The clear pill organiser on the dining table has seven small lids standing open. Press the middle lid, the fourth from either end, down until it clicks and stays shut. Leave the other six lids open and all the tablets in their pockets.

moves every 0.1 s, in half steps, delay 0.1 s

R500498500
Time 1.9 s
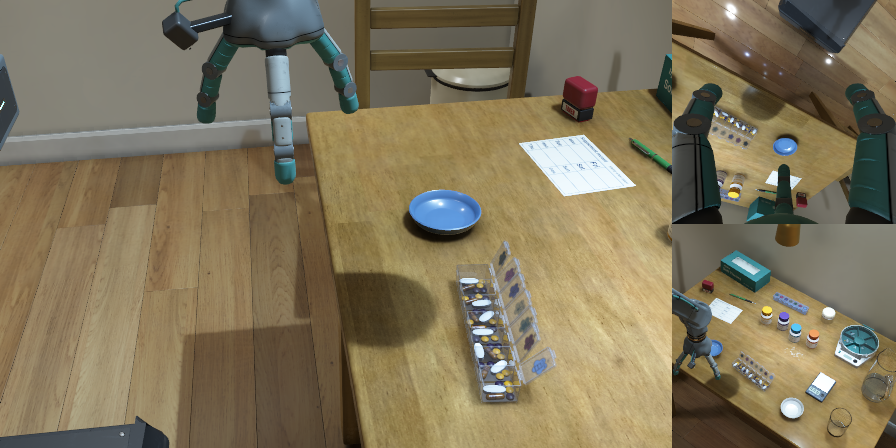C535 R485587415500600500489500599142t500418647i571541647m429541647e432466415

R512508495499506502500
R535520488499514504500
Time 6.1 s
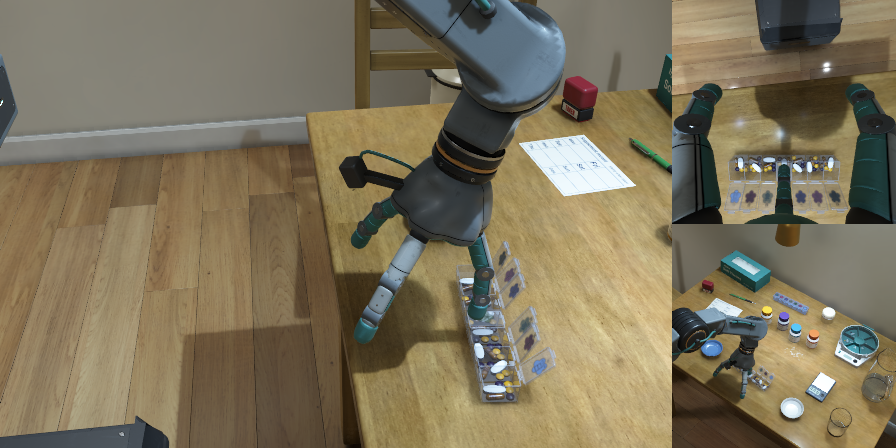C535 R514625398469595500547516587142t500418647i571541647m430541647e469522405

hold
hold
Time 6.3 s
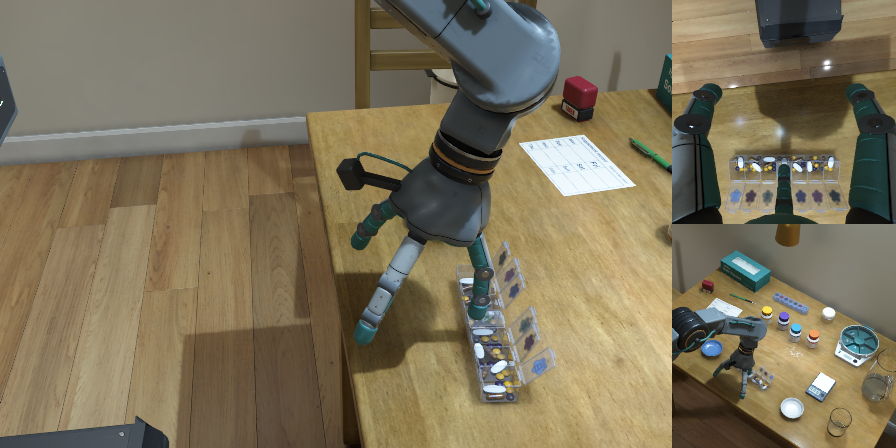C535 R514625398470595500548515587142t500418647i571541647m430541647e469521405

R494502500
R500476500m497501499
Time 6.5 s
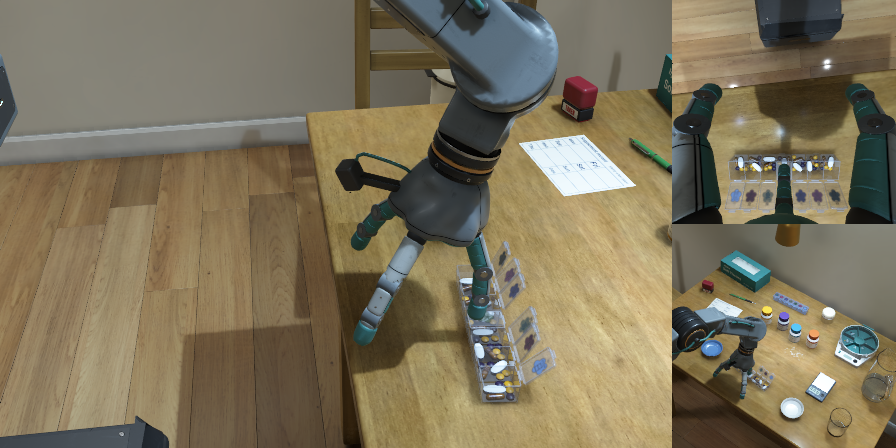C535 R514625398470595500548515587142t500418647i571541647m430541647e469521405

R502440501
R500402500
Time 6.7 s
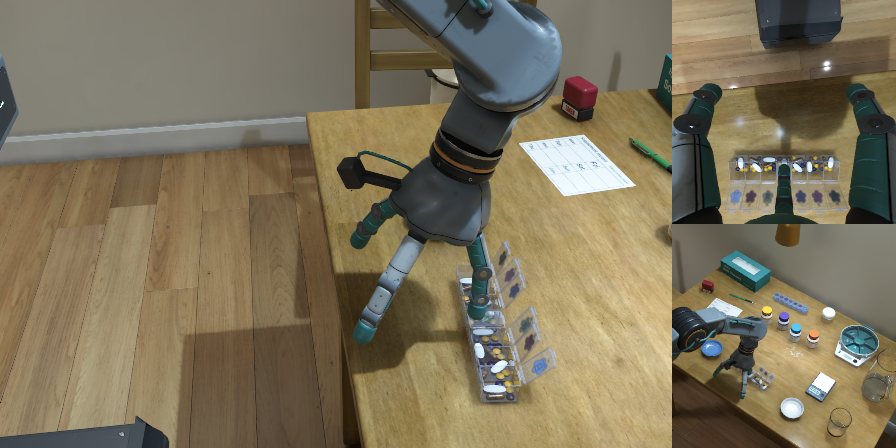C535 R514624398466594500547517587142t500418647i571541647m428541647e469522406

R493374499m501500500
R487366499
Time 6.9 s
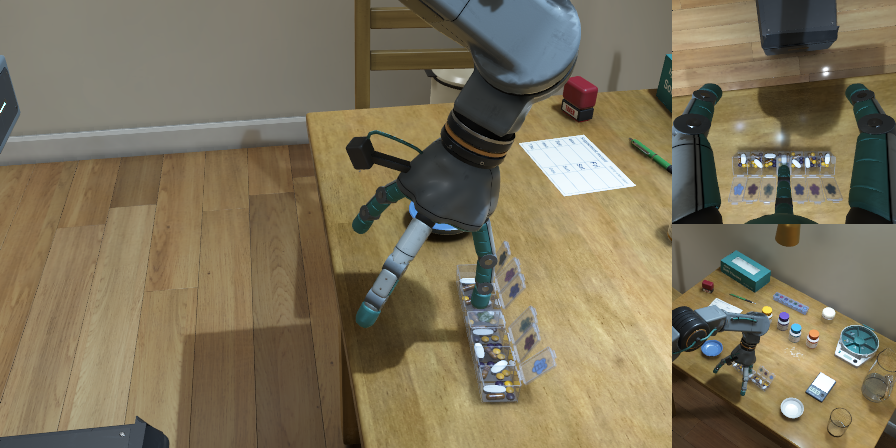C535 R515615398464593500546518587142t500418647i571541647m428542646e468517406

R487378499
R486398501
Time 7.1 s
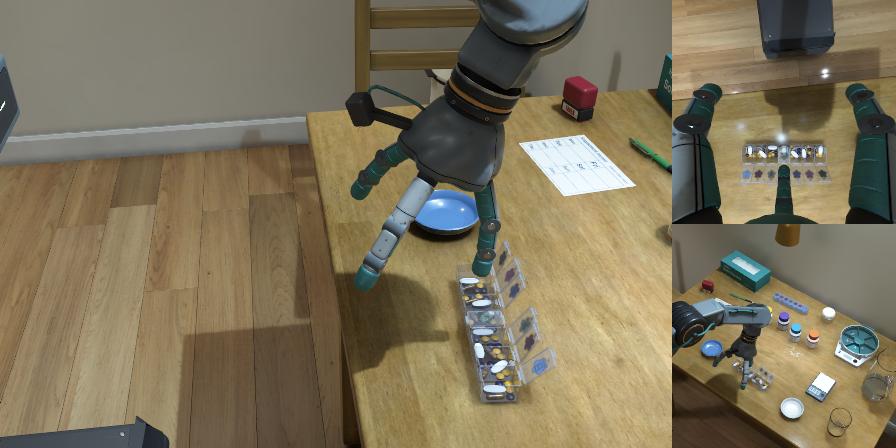C535 R514604398463593500546519587142t500418647i571541647m429541647e466510406

R490434499
hold
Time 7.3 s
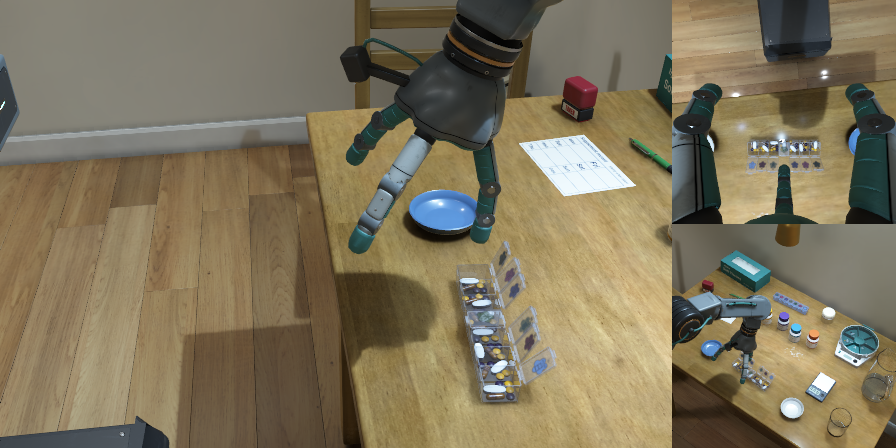C535 R513596398463593500546519587142t500418647i571541647m429541647e464506406

hold
hold
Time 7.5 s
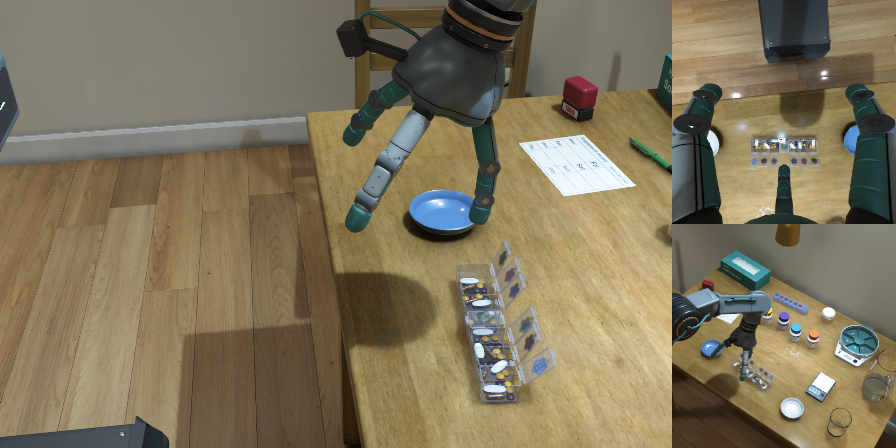C535 R512594398463593500546519587142t500418647i571541647m429541647e463505406

hold
hold
hold
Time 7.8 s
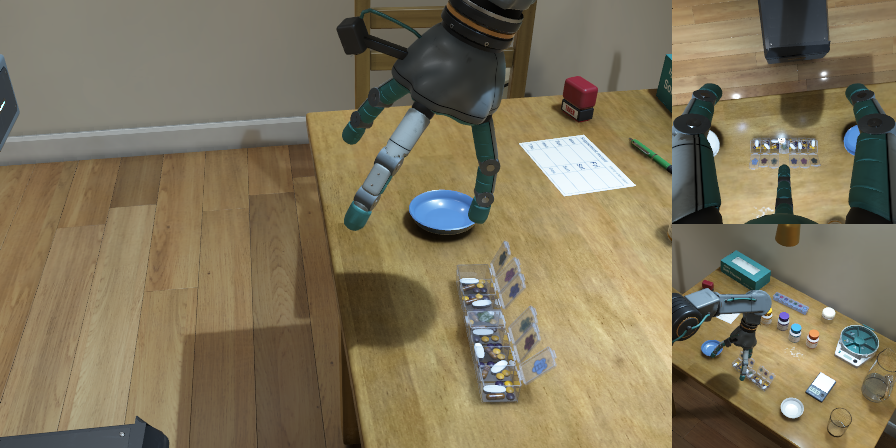C535 R512594398462593500546519587142t500418647i571541647m429541647e464505406

R497498500
R497496500
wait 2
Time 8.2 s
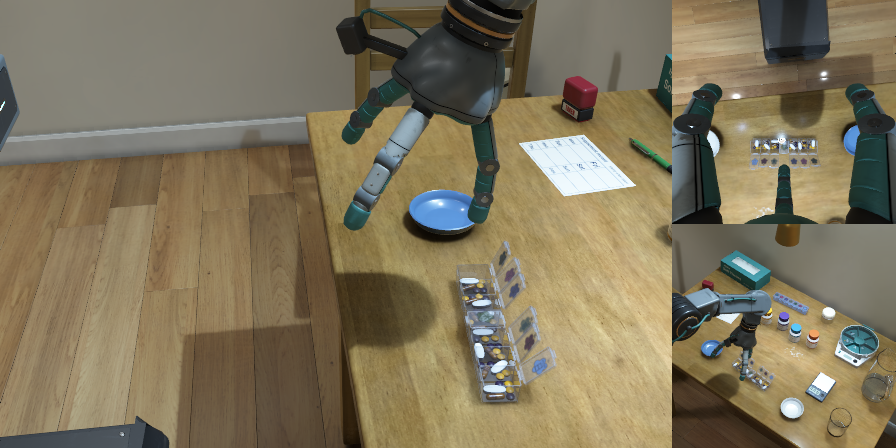C535 R512594398462593500546519587142t500418647i571541647m429541647e463505406

hold
hold
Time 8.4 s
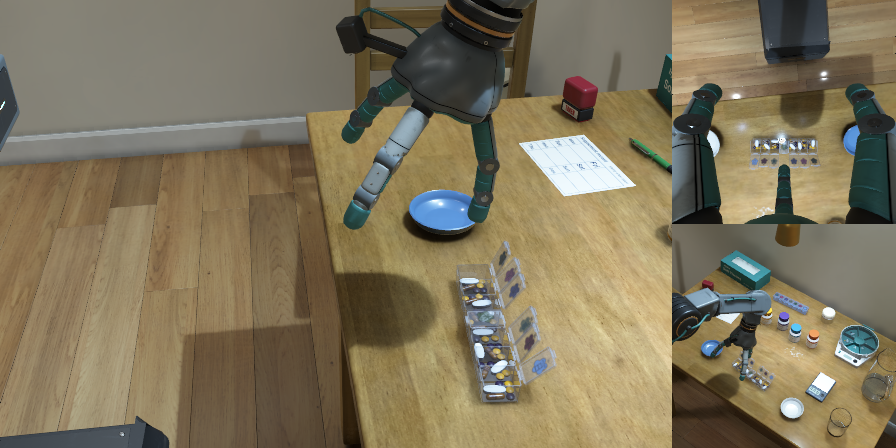C535 R512594398462593500546519587142t500418647i571541647m429541647e463505406

hold
hold
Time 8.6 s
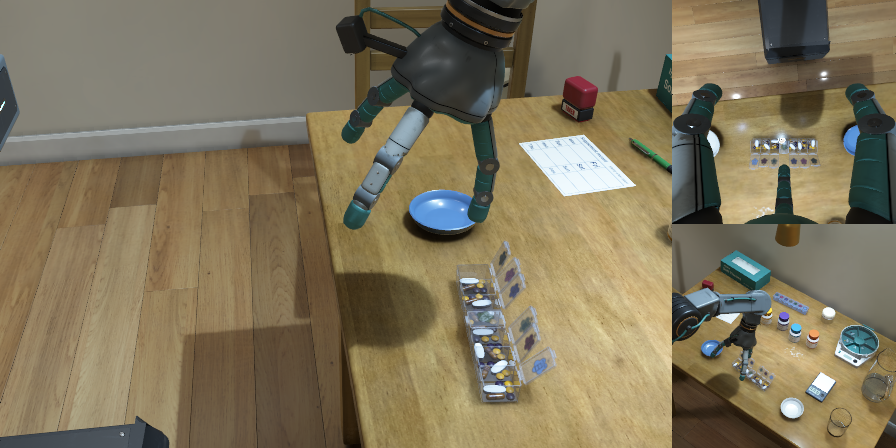C535 R512593398462593500546519587142t500418647i571541647m429541647e463505406

hold
hold
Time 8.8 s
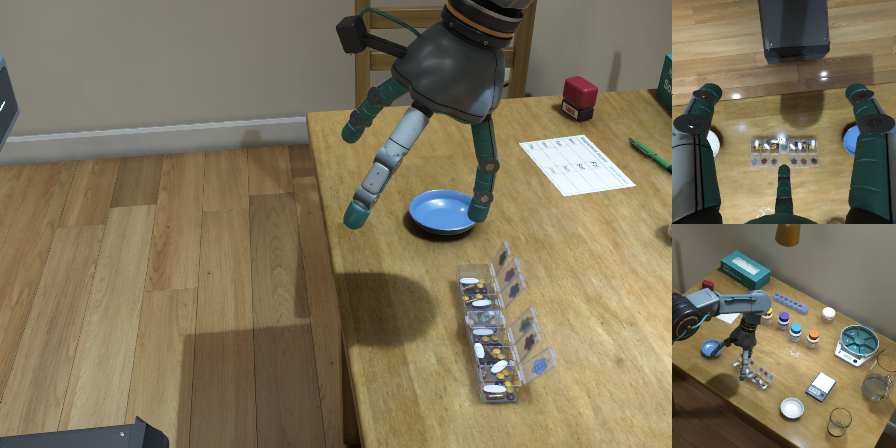C535 R512593398462593500546519587142t500418647i571541647m429541647e463505406

hold
hold
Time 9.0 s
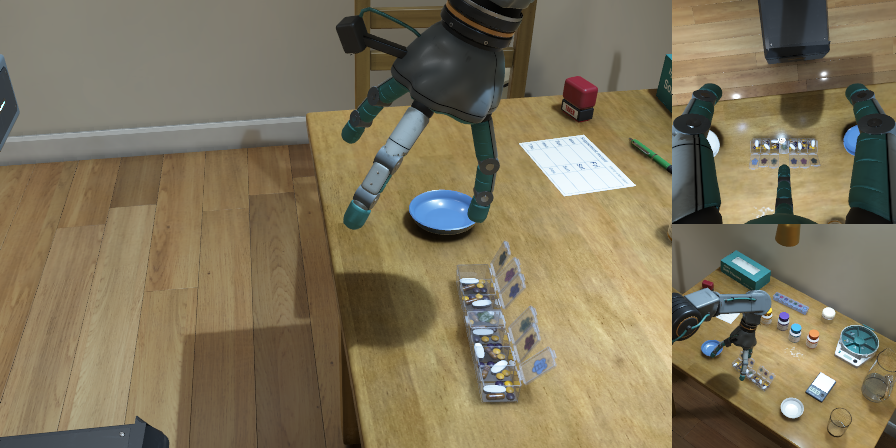C535 R512593398462593500546519587142t500418647i571541647m429541647e463505406

done
